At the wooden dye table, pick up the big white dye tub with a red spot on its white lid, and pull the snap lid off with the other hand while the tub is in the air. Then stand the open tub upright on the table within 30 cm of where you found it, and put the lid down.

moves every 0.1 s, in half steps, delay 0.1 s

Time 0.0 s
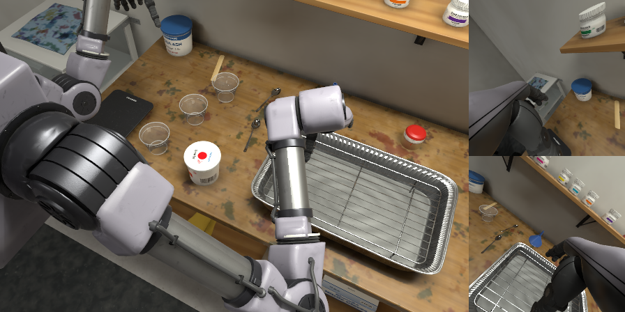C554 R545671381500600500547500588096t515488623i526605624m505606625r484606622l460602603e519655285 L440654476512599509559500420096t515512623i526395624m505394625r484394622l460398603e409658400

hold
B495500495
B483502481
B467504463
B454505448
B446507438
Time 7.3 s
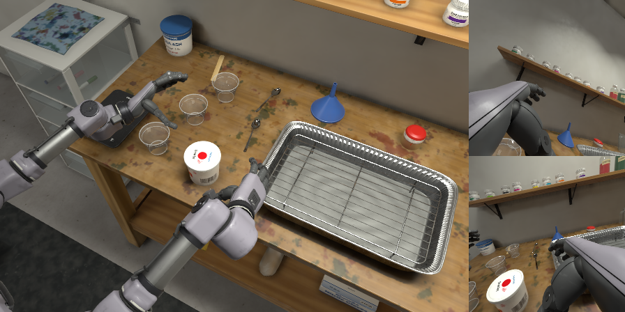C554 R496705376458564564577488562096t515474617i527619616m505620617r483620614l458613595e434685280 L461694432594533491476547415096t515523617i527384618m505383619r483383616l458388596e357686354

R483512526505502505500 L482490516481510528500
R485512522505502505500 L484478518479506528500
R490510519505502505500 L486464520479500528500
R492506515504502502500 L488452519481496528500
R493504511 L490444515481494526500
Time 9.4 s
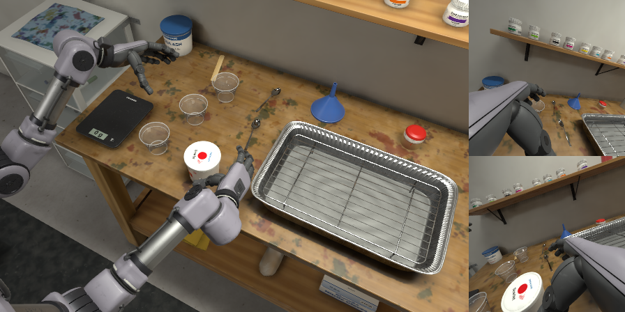C554 R487710392454553571579488560096t515474617i527619616m505620617r483620614l458613595e428684289 L453673437572564474466500406096t515523617i527384618m505383619r483383616l458388596e369681365

R467534559519494512500
R473548545518496514500
R483556528517496512500
R490560515515496510500
R493554509513498510500
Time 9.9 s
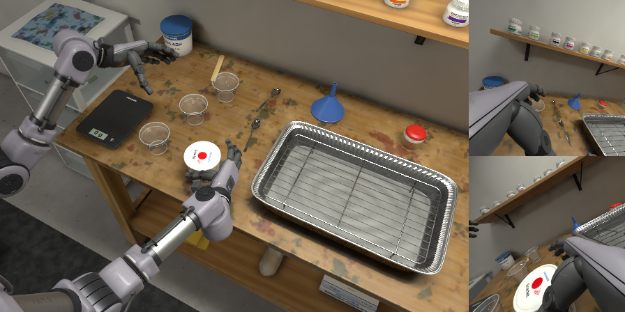C554 R480722403446535576578487562096t515474617i527619616m505620617r483620614l458613595e436682295 L453673437572564474466500406096t515523617i527384618m505383619r483383616l458388596e369681365

R495546507507500507500
R493538509504500502500
R490528513
R488520515
R488512515
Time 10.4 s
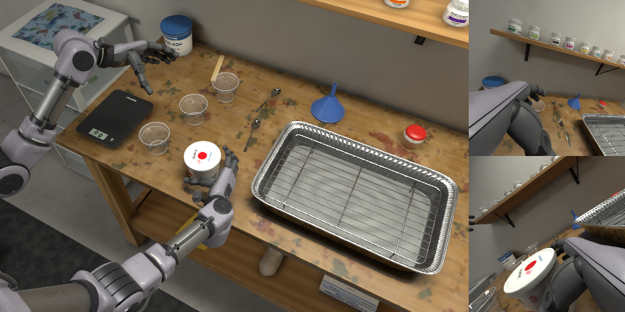C554 R478731406445530577578486561096t515474617i527619616m505620617r483620614l458613595e444679299 L453673437572564474466500406096t515523617i527384618m505383619r483383616l458388596e369681365

R491508511
R497504506
R500502500
hold
hold
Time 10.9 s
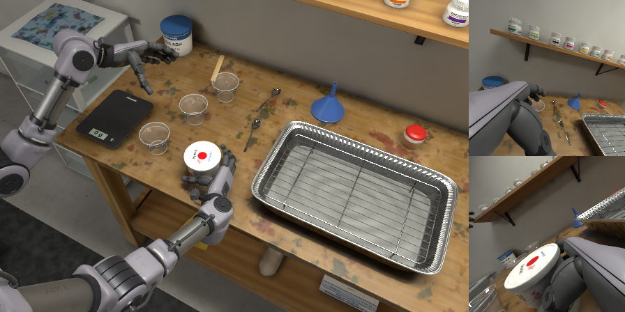C554 R477732407444531577578486561096t515474617i527619616m505620617r483620614l458613595e444678300 L453673437572564474466500406096t515523617i527384618m505383619r483383616l458388596e369681366

Rt500502500i500498501m500498501r500497502l500498501
Rt500505502i499494504m500495504r501494504l501495504
Rt500508504i499491506m500492506r501491506l502493505
Rt500510505i499490506m500490506r501490506l502493505
Rt500509504i499490505m500489504r501489504l502493504
Rt500504501i499489503m500489502r501489502l501494503
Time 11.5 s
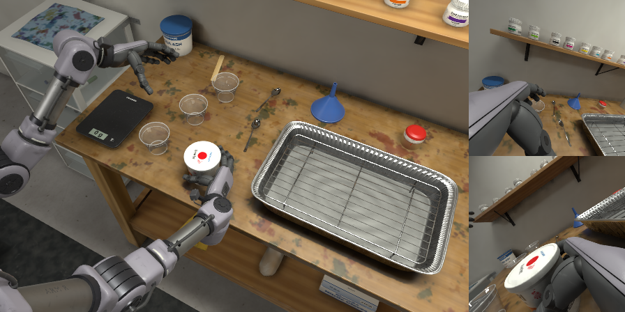C554 R477732407444531577578486561096t515484621i526609623m505610624r484609621l460602603e444678300 L453673437572564474466500406096t515523617i527384618m505383619r483383616l458388596e369681366

Rt500499500i499489502m500489501r501489500l502493504
Rt500486494i500504499m500490501r501490500l501496502
Rm500490500r500495500
Rm500495500r500495500l500498501
Rt500495498m500496500r500496500l501495502
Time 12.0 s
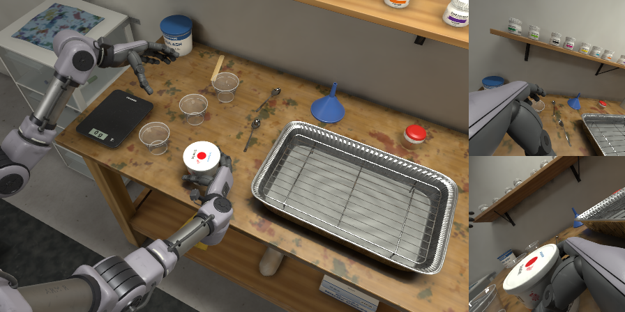C554 R477732407444531577578486561096t515474617i526607624m505593625r485594622l462595607e444678300 L453673437572564474466500406096t515523617i527384618m505383619r483383616l458388596e369681366

Rt500504502i500494502m500499500r500501500l500498501
Rt500512505i499490503m500497500
Rt500518507i499488504m500496500
Rt500516505i499491502m500496499r500499500l500499500
Rt500512504m500495499
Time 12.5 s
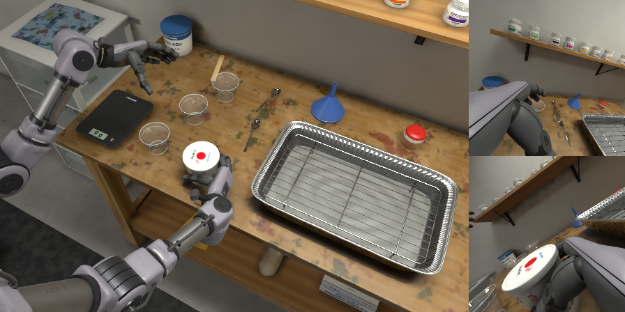C554 R477732407444531577578486561096t515480620i525601626m505590625r485594622l462593608e444678300 L453673437572564474466500406096t515523617i527384618m505383619r483383616l458388596e369681366

Ri500491502m500496500
Rt500518503i499487500m500490499r500497500l500498501
Rm500490500r501494500l501495502
Rt499514502r501493500l501494502
Rm500487499
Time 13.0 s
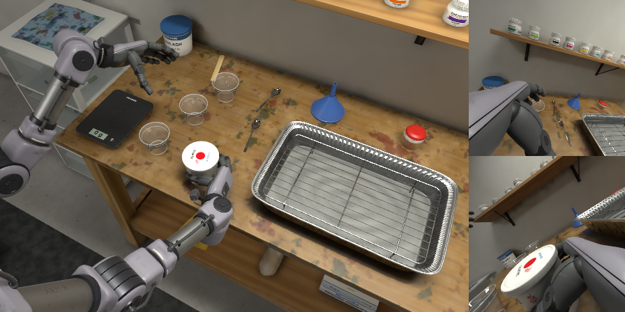C554 R477732407444531577578487561087t516489623i525593626m505589625r486588622l463589609e444678300 L453673437572564474466500406096t515523617i527384618m505383619r483383616l458388596e369681366

hold
Rt498511501i500492501m500485498r500497500
R500500502
hold
Rt497510501i500492501
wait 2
R503492506 L506494501502502504500
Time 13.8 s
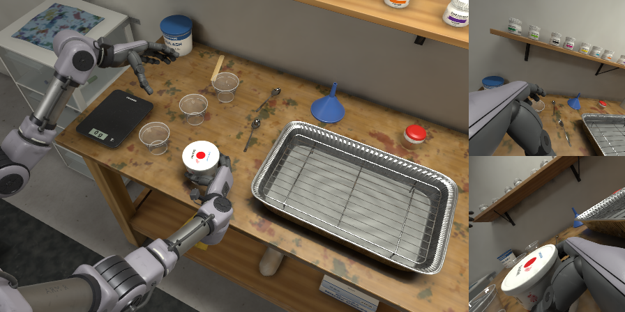C554 R477732407444531577578487561087t516489623i525593626m505589625r486586622l464586610e444678301 L453673437572564474466500406096t515523617i527384618m505383619r483383616l458388596e369681366

R509484513 L516488502503504508500
R513474524500502500500 L528482505507506513500
R517466530t498509501i500492501 L535478508510510517500
R521456541500504500500i501492501 L543470509516512522500
R527448547500506500500t498508501i501492501 L549466512517512526500
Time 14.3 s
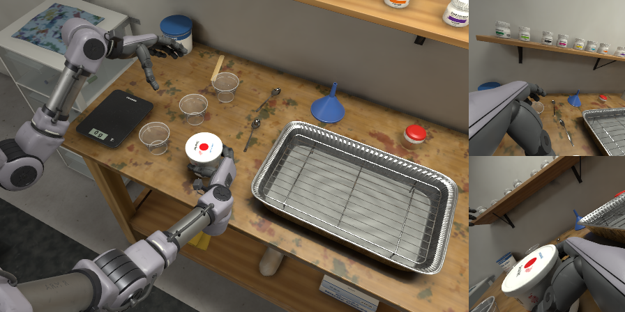C554 R480725414446531578579487560087t514489623i525593626m505589625r486586622l464586610e445676305 L459668438561575474459502409096t515523617i527384618m505383619r483383616l458388596e382675369

R528442552500508500500i501492501 L555464511517514528500
R528440552500508500500i501492501m500486499 L555464511517514528500
R530438554500510500500t499509501i501493501 L557468511519514528500
R530440554498510500500i501493501 L559472511519514528500
R530438554498508500500i501493500 L561478511517514528500
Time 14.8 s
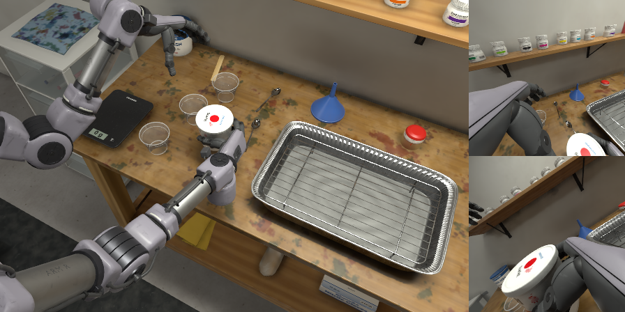C554 R488709428452531582583487554087t514489623i525593626m505589626r486586622l464586610e446670314 L474660441537591481447504416096t515523617i527384618m505383619r483383616l458388596e402660373

R530438554500508500500i501492500 L561484511517514528500
R528442552500508498500i501493500 L561494509519514528500
R525446547500508498500t500509501i501493501 L561500509519514526500
R523452543500506500500i501493501r500498500 L557506511515512524500
R520460537500506500500i501493501 L551508510514510522500
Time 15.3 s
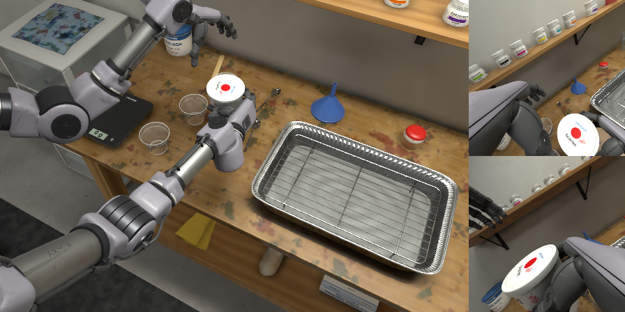C554 R496695441457531585586487549087t515489623i525593626m505589626r486586622l464586610e450660325 L488659444511599493435502424096t515523617i527384618m505383619r483383616l458388596e415642377

R517466530i501493501 L541510507512508518500
R513474524498504500500i501492501 L532508506511506513500
R510478517i501492501 L528508505
R507486513500502500500i501492501 L522504505502502502500
R503494506i501492501 L512504501
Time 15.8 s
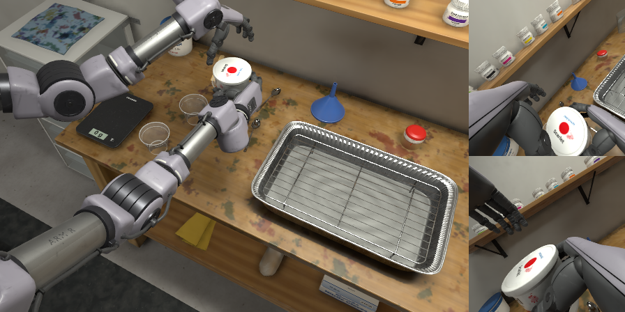C554 R499688446459532586588487546087t515489623i525593626m505589626r486586622l464586610e452654329 L496661446500600500432499427096t515523617i527384618m505383619r483383616l458388596e419632379

Ri501492501 L504502500
Ri501492501r499498500
Ri501492501r499498500
Ri501492501r499498500
Ri501493501r499498500
Ri501493501r499498500 L500500502
Ri501492501r499498500
Ri502492501r499498500
Ri502492501r499498500
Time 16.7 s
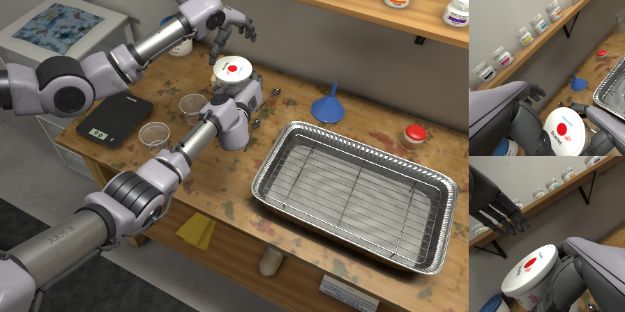C554 R499688447460531586588487546087t515489623i525593626m505589626r486586622l464586610e453653330 L497661446500600499431499427096t515523617i527384618m505383619r483383616l458388596e419630379

Ri502493501r499498500
Ri502493501r499498500
Ri502493501r499498500 L500508500502500498500
Ri502492501r499498500 L502520498
Ri502492501r499499500 L502536496502500496500
Ri502493501r499499500 L502548496505500495500
Ri502493501m499487499r499499500 L500554496506500497500
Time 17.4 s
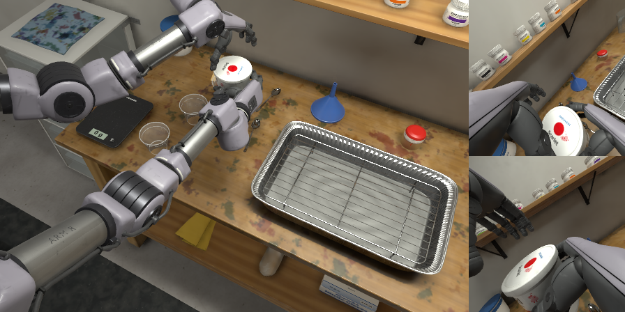C554 R499687447460531586588487546087t515489623i525593626m505589626r486586622l464586610e453653330 L498668446502600502432503427096t515523617i527384618m505383619r483383616l458388596e418635377

Ri502493501r499499500 L500548498504500498500
Ri502492501r499499500 L502542500502500498500
Ri502492501m499487499r499499500 L500534502
Ri502493501m499487499r499499500 L500526500
Ri502493501m499487499r499499500 L500518500
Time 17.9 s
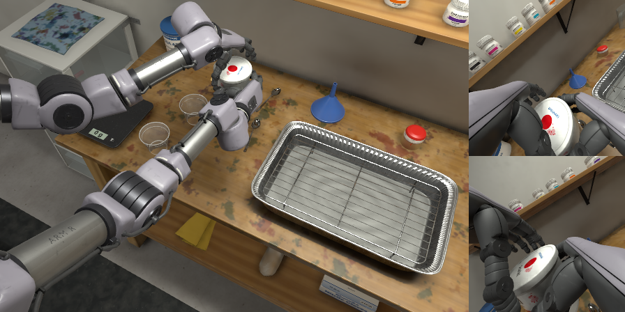C554 R499688447460531586588487546087t515489623i525593626m505589626r486587622l464586610e453653330 L498678446503600504432505427096t515523617i527384618m505383619r483383616l458388596e417639376

Ri502493501m499487499r499499500 L500512500
Ri502492501m499487499r499499500
Ri502492501m499487499r499499500
Ri502492500r499499500
Ri502493500r499499500
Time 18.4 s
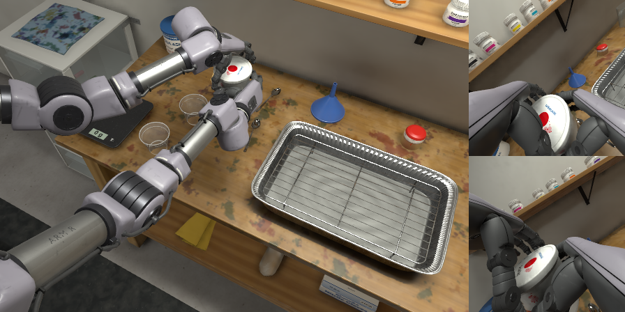C554 R499688447460531586588487546087t515489623i525593626m505589626r486587622l464586610e453653330 L498680446503600504432505427096t515523617i527384618m505383619r483383616l458388596e417639376

Rt499520502i502487501m499483498r499497500 Lt500496502i500504503m500503502r500503502l501503502
Rt499531502i501481501m499480497r499496500 Lt500493504i499508505m500507505r501507504l501506505
Rt500532502i501481501r499495500 Lt500490506i499510506m500510506r501510506l502509506
Rt501540504i500474498m500473496r499496500l501497499 Li499511505m500511504r501511504l502509506
Ri500475498r499495500l501494499 Lt500502499i500503501m500511502r501511502l502508505
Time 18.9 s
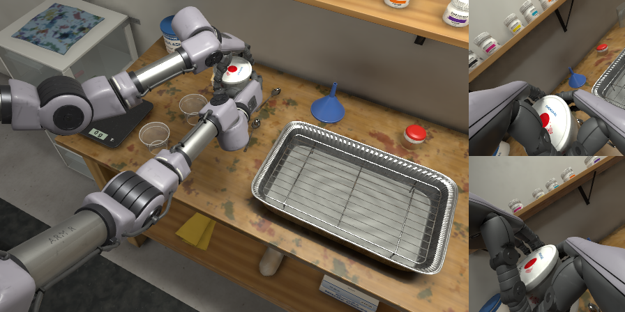C554 R499688447460532586588487546086t513488622i524591626m505588626r486586622l464585610e453653330 L498680446504600504432505427096t515518621i526390623m505393625r484394621l460397602e417639376

Ri500477498r499496500l501494499 Lt500510495m500510500r501506500l502508504
Rt503542504i500479498m499476495r499496500 Lm500505500r500505500l501506503
Ri500479499r499496500 Lt500499501i500502501m500500501r500502500l500501501
Rt504542505i500479499m499476495r499496500 Lt500473508i499510503m500504500
Ri500479499m499476495r499496500 Lt501457510i499519505m500509501
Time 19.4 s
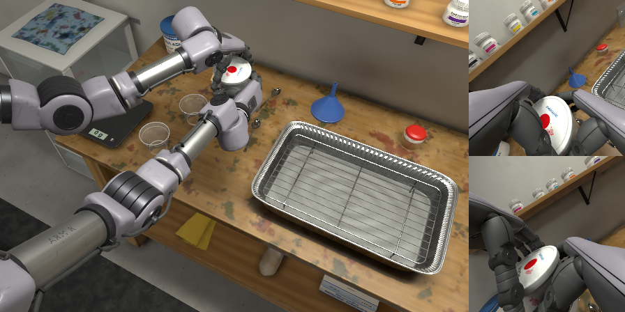C554 R499688447460531586588487546087t512487622i524590626m505587627r486584622l465579609e453653330 L498680446503600504432505427096t515521619i526392623m505400626r485402622l462405607e417639376

Rt505542505i500478499m499476495r499497500 Lt501454507i499522505m500512500
Ri500478498r498497500 Li499521504m500513500
R500498500i500477498m499475494r498497500 Lt501460504i499523505m500516500r500501500
Rt505541504i500477498m499475494r498497500 Lt501460503i498523505
Ri500477498m499475494r498497500 Li498524505m500517500
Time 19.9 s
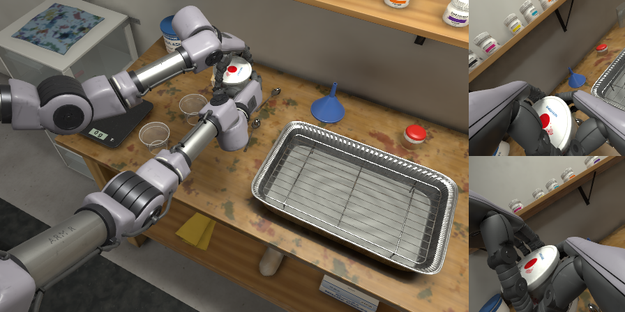C554 R499688447460531586588487546087t513487623i524590626m505587627r486585622l465579609e453653330 L498679446503600504432505427096t515512623i526394624m505400625r485402621l462405607e417639376

Ri500477498m499475494r498497500 Lt501458503i498525505r500505501
Rt505541504i500477499m499475495r498497500
Ri500477499m499475495r498497500 L500502502
Ri500477499m499475495r498497500 L500500502i498526505r500503500
Rt504541504i500477499m499475495r498497500 L500498502
Ri500477499m499475495r498497500 L500496502
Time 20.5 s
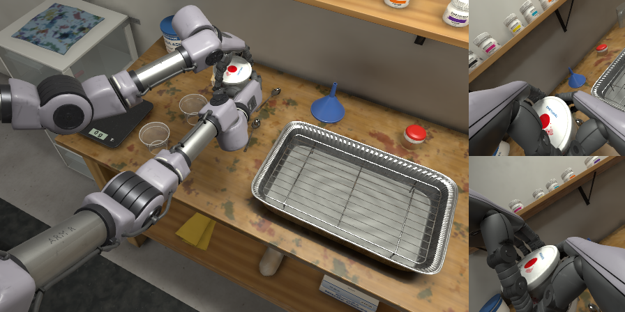C554 R499687447460531586588487546087t515488623i524590626m505587627r486585622l465579609e453653330 L498679446503600503432505427096t515512623i526394624m505400626r485403622l462405607e417639376

Ri500477499m499475495r498497500 L500494502t501459503i498526505r500501501
Ri500477499m499475494r498497500 L500494502
Ri500477499m499475494r498497500 L500492502t501460503i498525505r500504501
Ri500477499m499475495r498497500 L500490502i498525505r500506501
Rt502541504i500477499m499475495r498497500 L500488502
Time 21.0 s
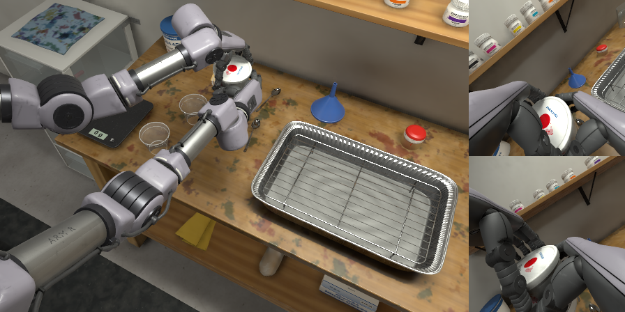C554 R499687447460531586588487546087t516487623i524590626m505587627r486584622l465579609e453653330 L498678446503600503432504427096t515512623i526394624m505399626r485402622l462405607e417639376

Ri501477499m499475495r498497500 L500488502
Rt501541504i501477499m499475495r498497500 L500488502i498526504m500519499
Ri501477499m499476495r498497500
Rt500541504i501477499m499476495r498497500
Ri501477499m499476495r498497500 Lt501462502i499523504
Ri501477499m499476495r498497500
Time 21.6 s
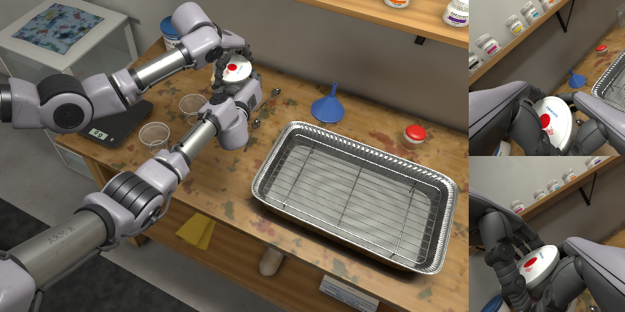C554 R499687447460531586588486546087t517487623i524590626m505587627r486584622l465579609e453654330 L498678446503600503431504427096t515511623i526396624m505399626r485403622l462405607e417639376

Rt499541504i501477499m499476495r498497500 L500488502
Ri501477499r498497500 L502484502i499524504
Ri501477499r498497500 L502484502
Ri501477499r498497500
Ri501477499r498497500
Ri501477499r498497500 Lt500464503i499524505m500520500r500506501
Rt498541504i501477499r498497500 Li499524505r500506501
Ri501477499r498497500 L500484502i499525505r500506501
Ri501477499r498497500 L500482502t500464503i499526505r500505500
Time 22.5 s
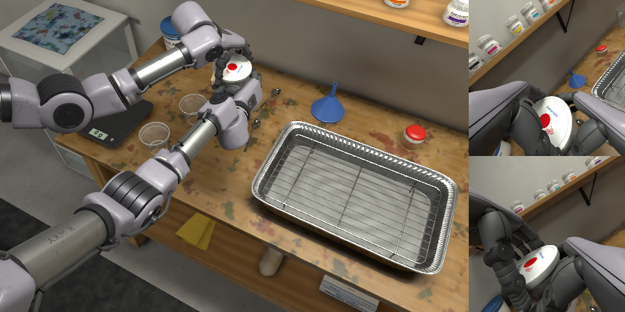C554 R499686447460531586588487546086t516487623i524590626m505587627r486584622l465579609e453653330 L498677446503600503431504427096t515511623i526394624m505399626r485403623l462405607e417638376

Ri501477499r498497500 L502480502i499526504r500505500
Ri501477499r498497500 L502482500t500464503i499526504r500505500
Ri501477499m499475494r498497500 Li499524504r500505501
Ri501477499m499475494r498497500 Li499523504r500505501
Ri501477499m499475494r498497500 Li499523504r500505501
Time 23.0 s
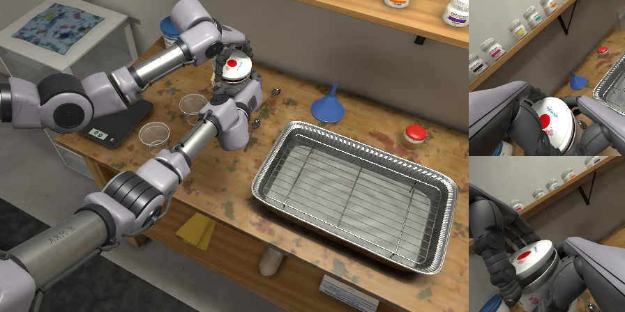C554 R499687447460531586588487546086t513488623i524590626m505587627r486584623l465579609e453653330 L498674446503600504432505427096t514512623i526396625m505400626r485403622l462405607e417638376

Rt502541504i501477499m499475494r498497500 Li499524504r500506501
Ri501477499m499475494r498497500 Li499524504r500506501
Ri501477499m499475494r498497500 Li499524504r500506501
Rt502534505i501480499m499480496r498498500 L500494500t501471504i500519504m500513500r500505501
Rt502529505i502483500m499481497r498499500 L500482500t501476504i500516504m500511501r499504500
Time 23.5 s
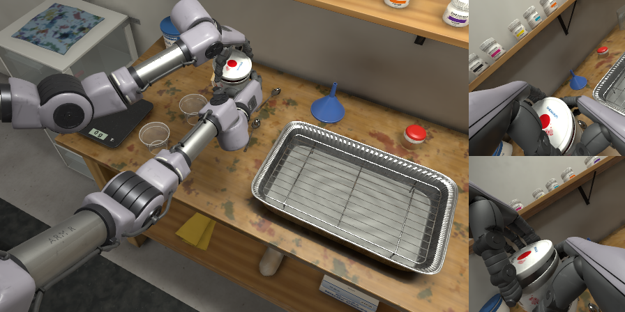C554 R499687447460531586588487546087t513487623i524590626m505587627r486585623l465579609e453653330 L498674446503600504432505427096t514512623i526396625m505400626r485403622l462405607e417638376

Rt503526505i502485500m499482497r498499500 L500470500t501479504i500514503m500513500r499504500
Rt503524505i502486500m499481497r498499500 L500464500t501480504i500515503m500514500r499503500
R499504492t502523505i502487500m499480496r498499500 L500472500t501481504i500514503m500512500r499501500
R494510479500496500500t501522505i502488500m499481496r498500500 L500486500t501482504i500511503r499500500
R489520460498490500500t501521505i502488500m499481496r498500500 L496502498500502500500i501509502m499510500r499500500
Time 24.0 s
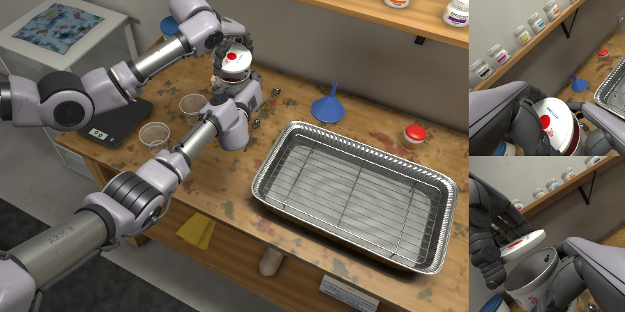C554 R499688446459531586588487546088t515486622i524591626m505587627r486585623l465579609e452656328 L498667446504600504432505427096t514514622i526397625m505401626r485404622l462405607e418636376

R487528442498488502500t501521505i502489500m499482497r498500500 L493512495500506500500t501483504i501510502r499500500
R481536425498484502500i501490500m499483497r500498499 L487524492500510502500i501510502m499509500r499501500
R476542413500480500500t500521505i501490500m499483497 L481532488498512502500i501508502r499501500
R472544410500480500500i501490500m499483497r500498499 L476540485498518502500i501507502m499509500r499501500
R467548407498480500500i501490500m499483497r500498500 L470550480500522500500i501507502m499509500r499500500
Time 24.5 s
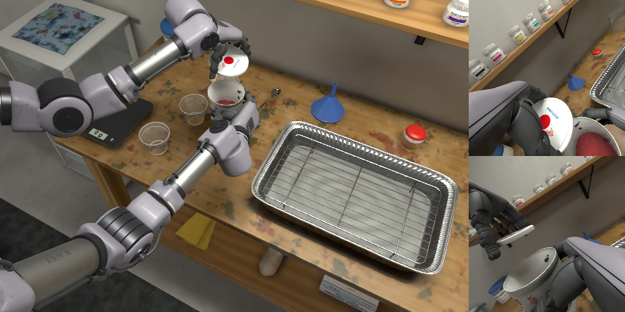C554 R494697428448533579581488558089t515485622i524590626m505587627r486584622l465579609e446671313 L495673444503600503426504433096t514514622i526397625m505401626r485404622l462405607e415643374

R460546415500484502500i501490500m499483497 L465560476500526502500i501508503r499500500
R457544418i501490500m499483497r500498500 L461570471498530502500t501484504i501509503r499500501
R456544428i501490500m499483497 L457574471498534502500i501510503r499500501
R457544439i501490500m499483497 L453578470498536502500t502485504i501512503r500501500
R464546449i501490500m499483497r500498500 L455580471498536502500i501511503r500500499
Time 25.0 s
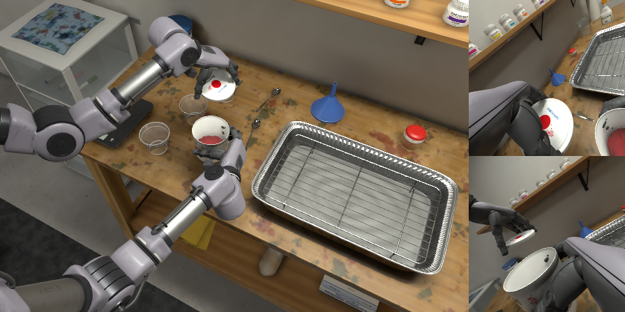C554 R482709406442533574576489564089t515485622i524590625m505587627r486584622l465579609e435681296 L485690437502600502411503455096t514515622i526395625m505401626r485403623l462405607e406658369

R471548458i501491500m499483497 L459582473498534502500i501510503
R480550467i501491500m499483497 L463586475498534504500t501483504i501509502
R486552478i501490500m499483497 L468588478498536504500i501511503m499508501r500499500
R495548491i501490501m499483497 L478584485500528502500t500484504i501509502m499507501
R498544498i501490501m499483497 L487580492500516500500t500483504i501508502m499506500
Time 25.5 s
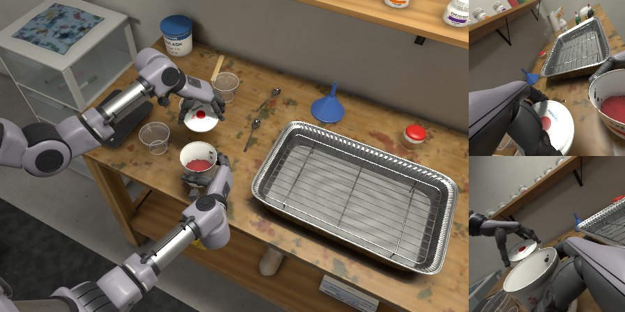C554 R476722398441533574576489565089t515485622i524590625m505587627r486584622l465579609e434683290 L475713430500600500401500486096t515515622i526397625m505403626r485403622l462405607e397666370

R500538500i501490500m499483497 L493572495498508500500i501508502m499506500r500501500
R500530500i502490500m499483497 L498558498i501508502m499506500
R500524500i502490500m499483497 L500546500i501508502m499506500
R500518500i502491500m499483497 L500532500i501508502m499506500r500499500
R502512500i502491500m499483497 L500518502i501508502m499506500
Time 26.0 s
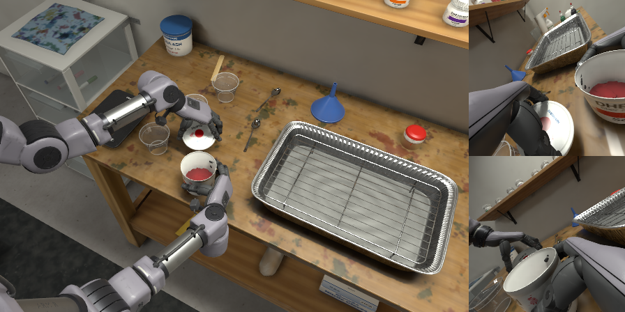C554 R476731397441533574576489565089t515485622i524590626m505587627r486584622l465579609e439682292 L473729429500600499400500492096t514515622i526397625m505403626r485403622l462405607e396666372

Ri502490500m499483497 Li501508502m499506500
R500502500498500500500i502490500m499483497 Li501508502m499506500r500501500
Ri502491500m499483497 Li501508502m499506500
Ri502491500m499483497 Li501508502m499506500
Rt500519505i501491501m499484498 Li502508502m499506500r500499500
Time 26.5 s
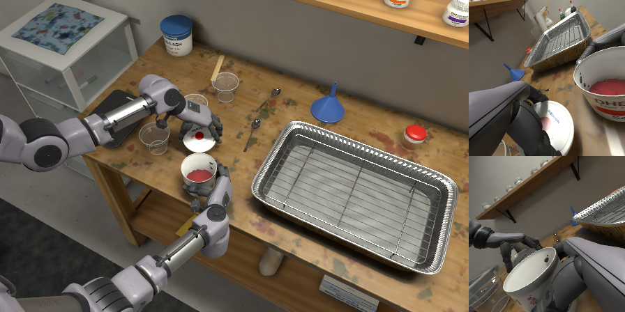C554 R476732398441533574576489565089t515485622i524590625m505587627r486584622l465579609e439682292 L473730429500600499400500492096t514515622i526397625m505403626r485403622l462405607e396666372

Rt500509502i501496500m499492499r500499500 L500510498i502508502m499506500
R500504500t500501500i500499500m500499500r500501500 L500522498i502508502m499506500
Rt500500499i500501500m500501500l500501500 L500530500502500500500i502508502m499506500r500501500
Rt500499500r500501500 L500530500i502508502m499506500
Rt500499499i500502500m500501500r500501500l500502500 L500530498i502508502m499506500
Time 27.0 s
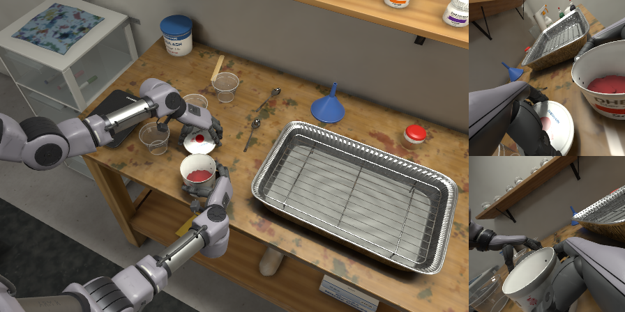C554 R476732398441533574576489565091t515484621i525591625m505588627r486584622l465579609e439682292 L473735429500600500400500492096t514515622i526397625m505403626r485403622l462405607e396665374

R500500500t500498499i500502500m500502500r500502500l499502500 L502526500i502508502m499506500r500499500
Rt500494496i501506500m500506499r499506500l499506500 L502520500i502507502m499506500
Rt500492496i501508500m500512499r499512500l498508500 L500514500i502507502m499506500
Rt500490496i502516496m500516499r499514500l498511498 L500510500i502507502m499506500r500501500
Rt500491495i502516494m500519495r498520497l497512496 Li502507502m499507500
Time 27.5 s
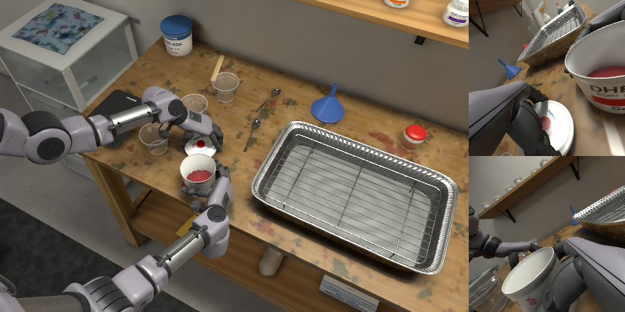C554 R476732398441533574576490565096t515476617i525600625m505598626r485594622l463588609e439682292 L473740429500600500400500491096t514515622i526397625m505402626r485402622l462405607e398663376

Rt500490492i502515492m500518492r498521492l497515493 Lt502483504i502508502m499507500
Rt500492492i501510494m500512492l496516491 Li502507501m499507500r500499500
Rt500497496r499509495l497515490 Lt502484504i502507501m499507500
R502498498t500501500 Lt501493502i501504501m500503500l500499500
R505496495t500503502m500501500l499505496 Lt499500500i500500501m500499500r500501500
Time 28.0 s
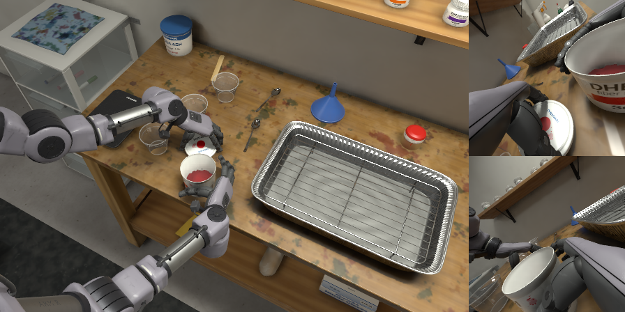C554 R476732398441533574576490565096t515465609i527619616m505619617r483619614l458611597e439682292 L473741429500600500400500492096t514515622i526397625m505402626r485402622l462405607e398662376

R507492491t500503502m500501500 Li500499500r500501500
R508490487t500503502 Lt500501499r500499500
R510484485t500502503 Li500499500m500499500r500498500l500499500
R514478486t500502503 Lt500501499i500499500m500498501r500497500l500498499
R514470487 L500494498t500505497i501493497m500493500r499494500l499496498
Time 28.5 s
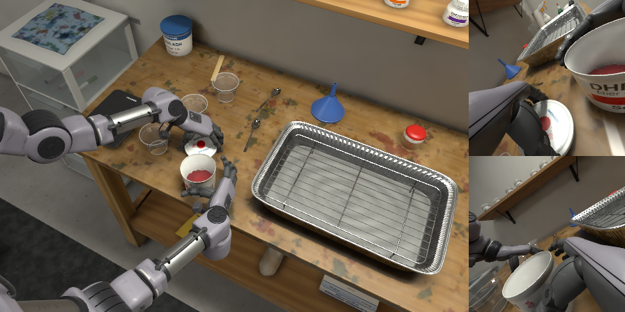C554 R478729395441533574576490565096t515469613i527619616m505620617r483619614l458614594e438683289 L474741429500600500400500491096t514517620i526395625m505401626r485402622l461403606e397663376

R510464487t500502502 L500480498t501508496i501490494m500483494r499488497l498491495
R507458491t500503502 L500460498i501490494m500484492r499486495l497487492
R507450493 L500440500t501502499i501495496m500491494r499489495l498491494
R504448496 L498426502498498498500t501500500l499496497
R502452496 L496418504496494498500r500497498l499497497
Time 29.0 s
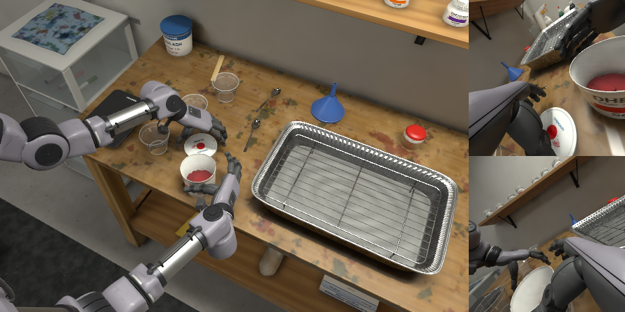C554 R481718392441533574576490565096t515473616i527619616m505620617r483619614l458614594e434684285 L474731429500600500400500491096t515523617i527385618m505384619r483385617l459391599e395666371

R500456498 L493428505491488495500
R502458496 L491448505485480490500t500499500
R502460498 L485462508482474486500l500499500
R500466498 L483466510480472486500
R500470500 L480466512480472486500
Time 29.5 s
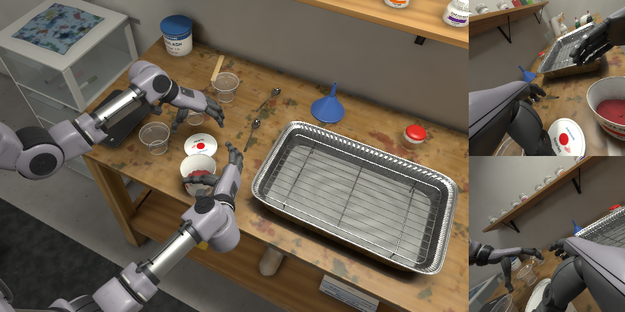C554 R481707391441533574576490565096t515473616i527619616m505620617r483619614l458614594e432685285 L471716430510599490403507475096t516522618i527384618m505384619r483383616l458388596e390670369

R502474498 L478468514480472486500
R502478498 L474474515480472486500
R500482498 L472476515480472486500
R500486500 L470476517482472486500
R500490500 L468478516482472486500
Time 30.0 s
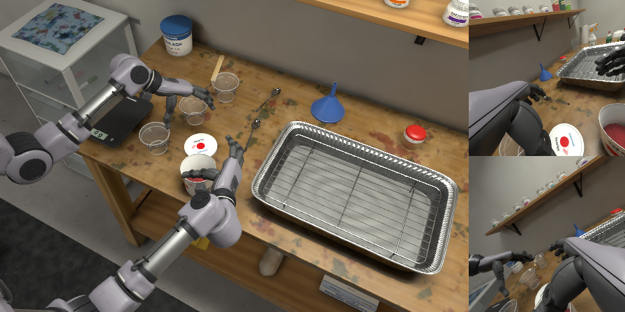C554 R482701391441533574576490565096t515473616i527619616m505620617r483619614l458614594e431685285 L466707433527594477415512449096t516522618i527384618m505384619r483383615l458388597e381675370

L470480517482474486500
R500498500 L472484515484476486500
L477486511485480488500
L481490508487482490500
L485492508491486493500
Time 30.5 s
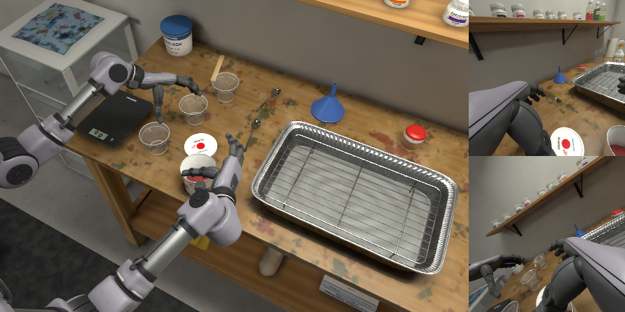C554 R482700391441533574576490565096t515473616i527619616m505620617r483619614l458614594e431685285 L459702437543585471430512430096t516522618i527384618m505384619r483383615l458388597e372679370

L489494507495492495500
L494496503496496498500
hold
hold
hold
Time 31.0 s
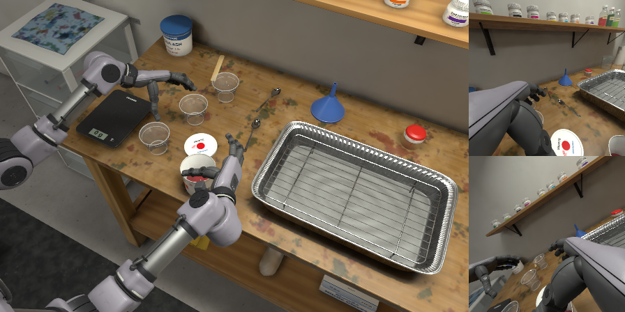C554 R482700391441533574576490565096t515473616i527619616m505620617r483619614l458614594e431685285 L457701438548583470434511425096t516522618i527384618m505384619r483383615l458388597e370679370

hold
hold
hold
hold
hold
